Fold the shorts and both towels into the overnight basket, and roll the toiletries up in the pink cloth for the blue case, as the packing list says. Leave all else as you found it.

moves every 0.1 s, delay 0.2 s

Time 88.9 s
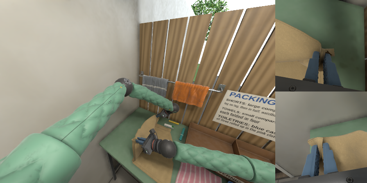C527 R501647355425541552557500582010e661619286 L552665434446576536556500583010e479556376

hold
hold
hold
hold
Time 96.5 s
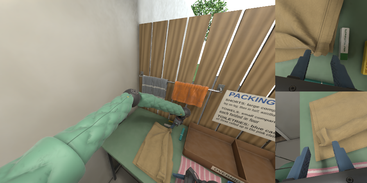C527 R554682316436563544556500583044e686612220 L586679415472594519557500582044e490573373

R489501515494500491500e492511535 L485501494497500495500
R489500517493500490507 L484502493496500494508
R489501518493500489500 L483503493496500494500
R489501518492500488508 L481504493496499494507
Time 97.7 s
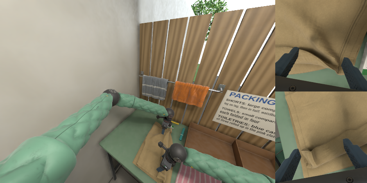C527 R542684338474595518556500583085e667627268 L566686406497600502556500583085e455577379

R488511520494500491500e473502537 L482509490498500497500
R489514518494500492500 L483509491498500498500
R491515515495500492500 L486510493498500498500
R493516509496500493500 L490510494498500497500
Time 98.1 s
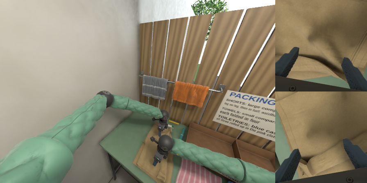C527 R538687346488599508556501583085e656629285 L560690402503600498557500582085e445580379

R496515505497500494500 L494511495
R499515502497500496500 L496512497
R500514500 L499512498500500499500
R500512499500500499500 L500512499e509511498
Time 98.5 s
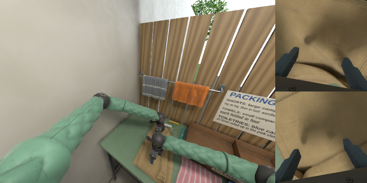C527 R535695351498600501556500583085e648631293 L555695400507600495557500582085e440584378

R500507499 L500508499500500500500
hold
hold
hold
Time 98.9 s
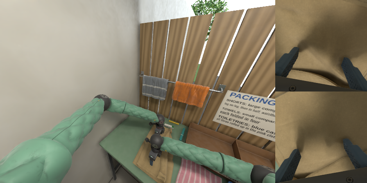C527 R535700351500600500556500583085e646632293 L555700400507600495557500582085e441586378

R499499499
R499500499 L499499499
hold
R499500499 L499500499
R499500499
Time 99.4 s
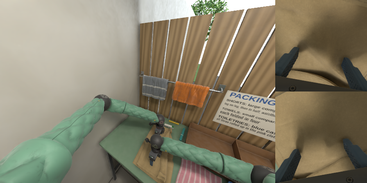C527 R535701351500600500556500583085e646633293 L555701400507600495557500582085e441586378

R499500499 L499500499
R499500499
hold
R499500499 L499499499
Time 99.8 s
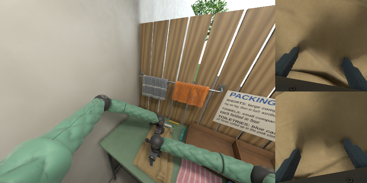C527 R535701351500600500556500583085e646633293 L555701400507600495557500582085e441587378

L499500499
R499500499
L500499499
hold
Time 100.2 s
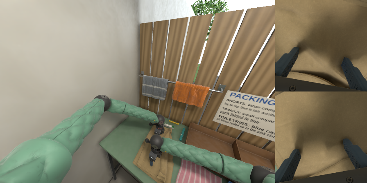C527 R535702351500600500556500583085e646633293 L555702400507600495557500582085e441587378

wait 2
R502498498 L502498498
R505498496 L504497496
R507497494 L506497494
R508497493 L507497494
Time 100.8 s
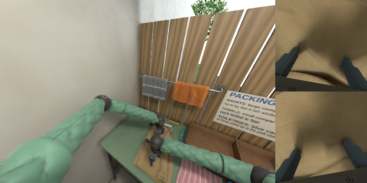C527 R535702351500600500556500583085e646633293 L556702400507600495556500583085e442587378

R508498493 L508498493
R508499493 L508498493
R509499492 L508498493
R510498492501501500500 L509498493
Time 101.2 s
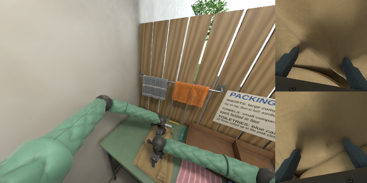C527 R539701349500600500556500583085e649632290 L559701398507600495557500582085e444587378

R509498492501501501500 L509498492501500501500
R510499491 L510498491
R511499490 L511498491501500501500
R511499490 L511499492
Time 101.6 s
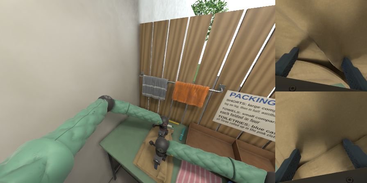C527 R543701346499600501557500582085e653631286 L563701395506600495556500583085e448587378

R511499490 L511499491501500501500
R511499490501500501500 L511499490
R511499489 L512498490501500501500
R512499489 L511498491
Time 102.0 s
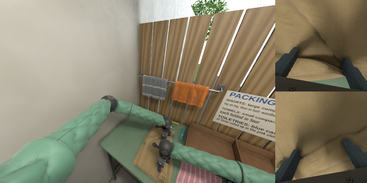C527 R548701342499600501557500582085e657630281 L567701392505600497556500583085e453588378

R512498489 L512498490501500501500
R512499490500500501500 L512499490
R512499490 L512499490501500501500
R513499489 L512499490
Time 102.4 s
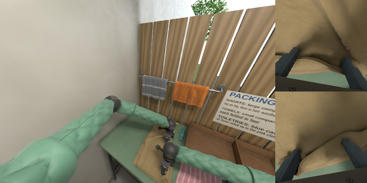C527 R553701338498600502557500582085e663628275 L573701388503600498556500583085e458588377

R512498489501500500500 L512498491501500501500
R511499490 L511498491
R511499490501500501500 L511498490501500501500
R511499490 L511498491
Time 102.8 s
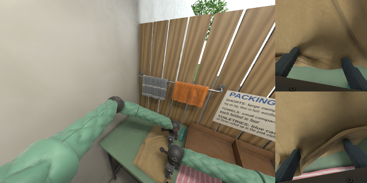C527 R559701334497600502557500582085e667626269 L578701384502600499556500583085e464589376

R511498491501500501500 L511498491500500501500
R511497492501500502500 L512498490
R511496492502500503500 L511496491e518502496
R510494492503500504500 L510494492
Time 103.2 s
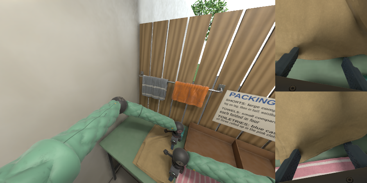C527 R564701330495600504557500582085e671623263 L583701381500600499556500583085e470589375

R507493493503500504500 L508492493
R505493495502500503500 L505492495
R501492496501499502500 L502491497
R501490498501500502500 L500490498
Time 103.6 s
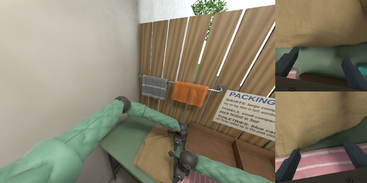C527 R568699327490599507557500582085e676619255 L588699377500600499556500583085e474587375

R500489499 L499489499
R500488498501500501500e504492500 L499488499
R500488498 L500488499
R500489499501500501500 L500488499
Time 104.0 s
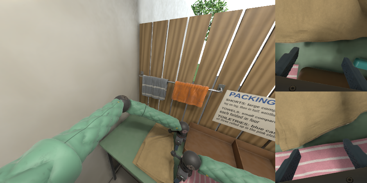C527 R569695326487599509557500582085e678617252 L589696377500600499556500583085e474586375

R499493500 L499492499
hold
hold
hold
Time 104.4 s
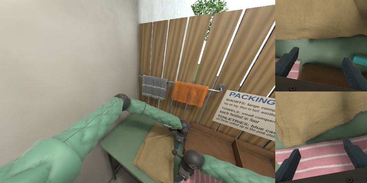C527 R570692326486598510557500582085e680615252 L589692377500600499556500583085e474583376

L499498499
R499498499
hold
hold
R499498500
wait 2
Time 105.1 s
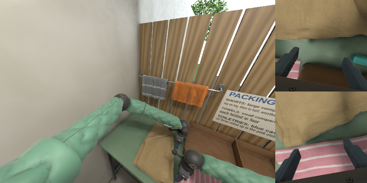C527 R570691326485598510557500582085e680615252 L589692377500600499556500583085e474583376

hold
R498499499 L498498500
R496499500 L496498501 B500498499
R494499502 L494499502 B499497499
R493498503500499500500 L492499503 B498495498
